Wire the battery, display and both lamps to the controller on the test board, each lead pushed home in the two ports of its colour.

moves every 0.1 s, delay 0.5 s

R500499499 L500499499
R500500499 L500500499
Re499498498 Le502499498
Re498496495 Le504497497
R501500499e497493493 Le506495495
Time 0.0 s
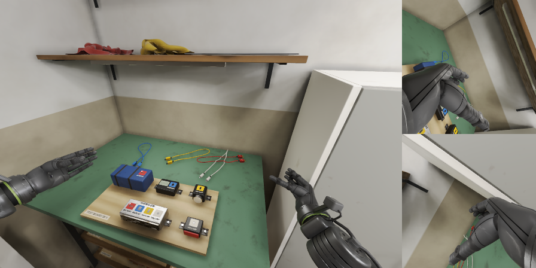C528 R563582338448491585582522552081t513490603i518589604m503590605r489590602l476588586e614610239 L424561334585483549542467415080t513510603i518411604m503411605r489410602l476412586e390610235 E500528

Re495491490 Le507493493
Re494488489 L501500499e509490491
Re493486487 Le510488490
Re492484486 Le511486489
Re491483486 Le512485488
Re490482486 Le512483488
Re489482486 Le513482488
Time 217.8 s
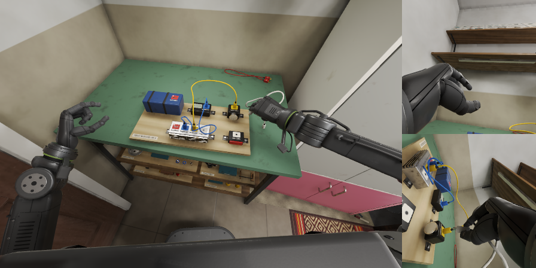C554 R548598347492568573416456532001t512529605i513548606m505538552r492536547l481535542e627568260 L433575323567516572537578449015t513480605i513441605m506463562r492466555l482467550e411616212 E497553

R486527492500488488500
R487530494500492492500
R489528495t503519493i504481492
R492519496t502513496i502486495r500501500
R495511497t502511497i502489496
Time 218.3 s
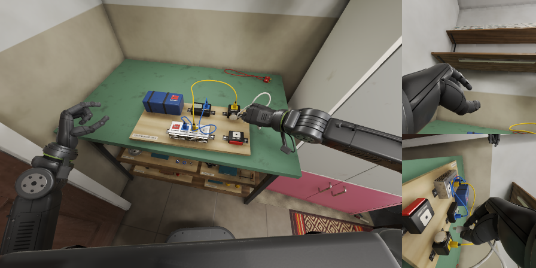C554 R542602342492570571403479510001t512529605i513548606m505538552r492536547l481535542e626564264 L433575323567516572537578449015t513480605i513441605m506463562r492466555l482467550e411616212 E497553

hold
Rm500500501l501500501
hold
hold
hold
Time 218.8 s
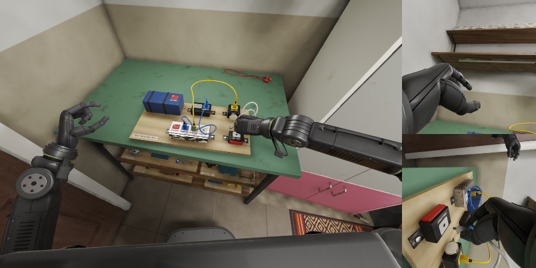C554 R537612340492570571401490499002t512529605i513548606m505538552r492536547l481535542e623568269 L433575323567516572537578448015t513480605i513441605m506463562r492466555l482467550e411616212 E497553

hold
hold
hold
hold
hold
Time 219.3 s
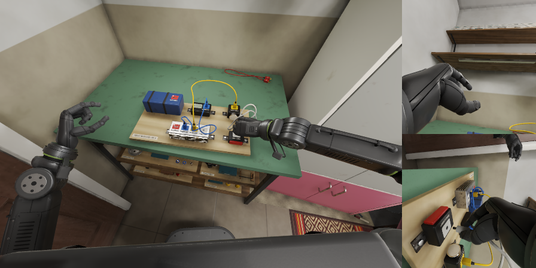C554 R537613340492570571401490498002t512528605i513548606m505538553r492537547l482535543e623569269 L433575323567516572537578448015t513480605i513441605m506463562r492466555l482467550e411616212 E497553

hold
R500499499
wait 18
R501501499500500499500
R502503498501500498500
R502506498
R501508498
R500508499
R500508499
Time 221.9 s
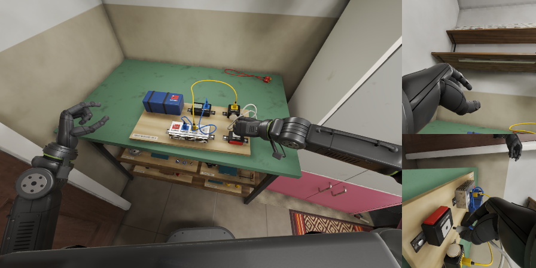C554 R537613340492570571401490498002t512528605i513548606m505538553r492537547l482535543e623569269 L433575323567516572537578448015t513480605i513441605m506463562r492466555l482467550e411616212 E497553

hold
hold
hold
Ri502487496r500499500
Rt502514496i502485495
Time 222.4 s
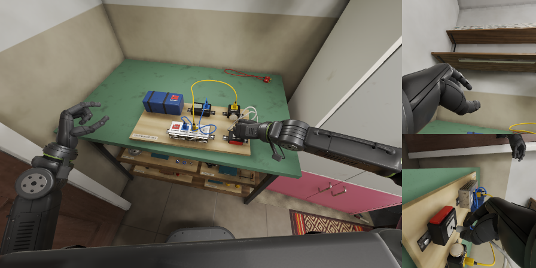C554 R537616340493570571400492498002t512528605i513548606m505538553r492537547l482535543e623570269 L433575323567516572537578448015t513480605i513441605m506463562r492466555l482467550e411616212 E497553

Rt503516495i503484494
Rt503518494i504482493m500500499
Rt503519493i504480492
Rt503520492i500478490r500501499
Rt502510496i497490495l500500499
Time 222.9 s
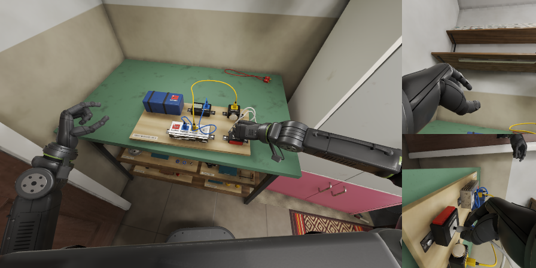C554 R537617340493570571400492498002t511528605i513548606m505538553r492536547l482535543e623570269 L433575323567516572537578449015t513480605i513441605m506463562r492466555l482467550e411616212 E497553

Rt506510496i501490494
Ri502490495
Rt506510496i501490495
hold
hold
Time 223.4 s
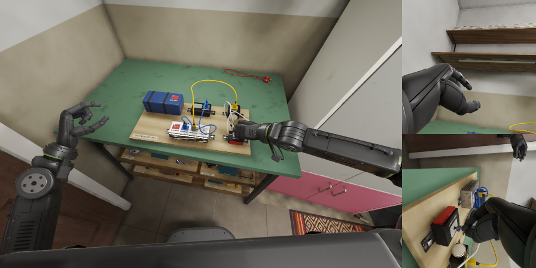C554 R537617340493570571400492498000t508539602i515538603m505538552r492536547l482535543e623571269 L433575323567516572537578448015t513480605i513441605m506463562r492466555l482467550e411616212 E497553

R504487488t507508497i501493496m500500501r500499501l500500501
R509476478500501500500t506497500i499504500m500499504
R517467474499505505500t505484502i499519503m500499507r500499504l501499504
R524467477498509510500t503478503i497525503m500500506r500498507l501498506
R527471484497513515500t504480503m500500505r500498507
R529476490497516518500m500500504
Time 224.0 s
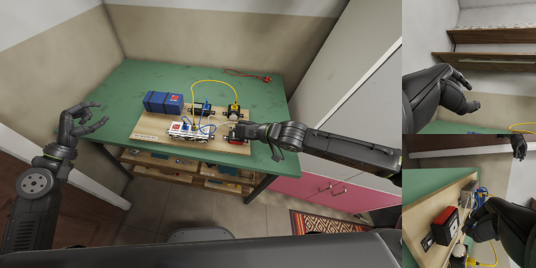C554 R537617340493570571400492498000t507539601i515536603m505538552r492537547l482535542e623571269 L433575323567516572537578448015t513480605i513441605m506463562r492466555l482467550e411616212 E497553

R529479494497517520500l500500502
R529480496497518520500t501499501i499500500
R528481496496517520500
R528482496496517520500t501501500
R528482496496517521500
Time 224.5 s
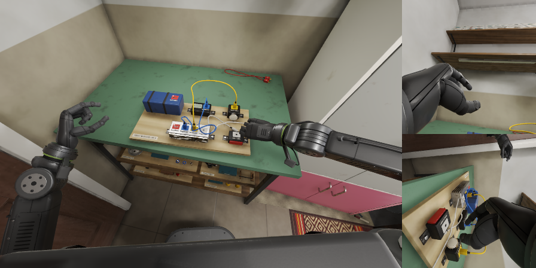C554 R544606332493571571401484506014t511521604i514558605m505537560r492534553l482533548e628562258 L433575323567516572537578449015t513480605i513441605m506463562r492466555l482467550e412616212 E497553

R529482497496518521500
R529482497496518521500
R529482497497518521500
R529482497497518521500
R527483497497518520500
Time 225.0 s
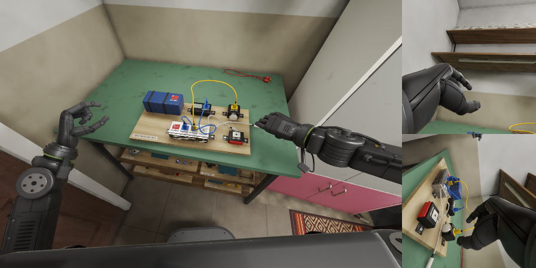C554 R555599331491572569413460530019t512517605i513561606m505537562r492533555l482533550e631551247 L433575323567516572537578449015t513480605i513441605m506463562r492466555l482467550e411616213 E497553

R520488498498513515500
hold
hold
hold
hold
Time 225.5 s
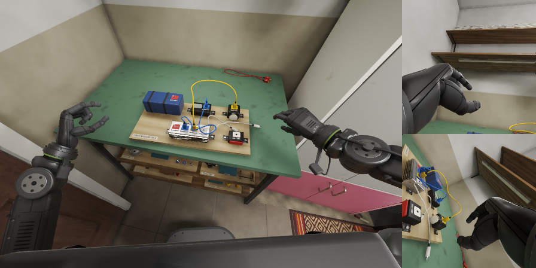C554 R566592330487572568436442550018t513518604i513561606m505537562r492533555l482533550e631548235 L433575323567516572536578449015t513480605i513441605m506463562r492466555l482467550e411616213 E497553

R500499499
B500499500
B498491499
B495476497
B491461494
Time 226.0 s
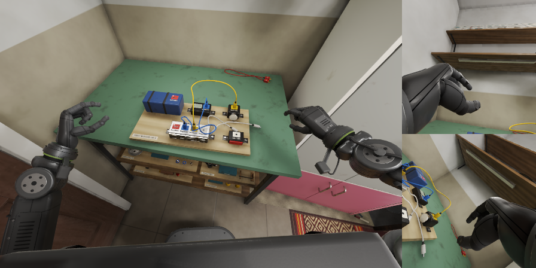C554 R571589330486572568451435558019t513518604i513561606m505537562r492533555l482533550e630547230 L433575323567516572537578449015t513480605i513441605m506463562r492466555l482467550e411616213 E497553

B489452493
B489451493
B491458495
B494473496
hold
hold
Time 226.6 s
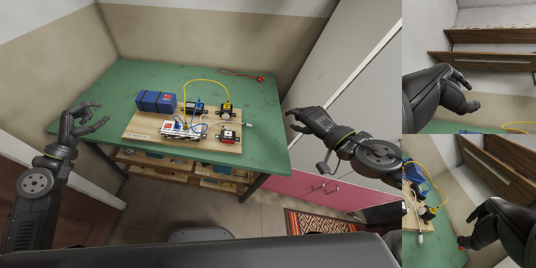C554 R572589329486572568450435558019t513518604i513561606m505537562r492533555l482533550e629547230 L434575323567516572537577448015t513480605i513441605m506463562r492466555l482467550e410615212 E497553

hold
hold
hold
hold
hold
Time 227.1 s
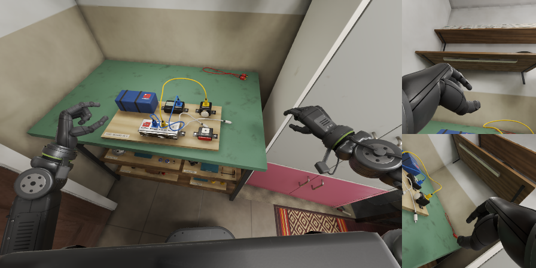C554 R570589330485572568451435558019t513518604i513561606m505537562r492533555l482533550e629547230 L432574323567516572536578449015t513480605i513441605m506463562r492466555l482467550e410616213 E497553

hold
hold
hold
hold
L512503509498505497500t500503500i500497500
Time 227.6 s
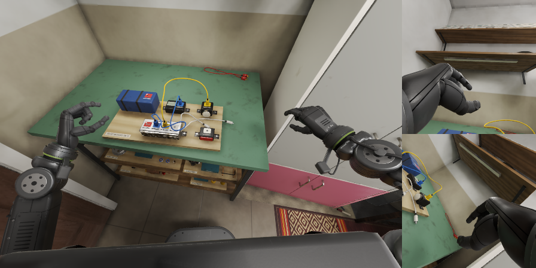C554 R571589330486572568451435558019t513518604i513561606m505537562r492533555l482533550e630547230 L433574323567516572536578449015t513480605i513441605m506463562r492466555l482467550e411616213 E497553

L525506520496511494500
L540508530494517491500i500498500
L550509536492521491500
L557508537490523492500
L562506536489523494500e475485564
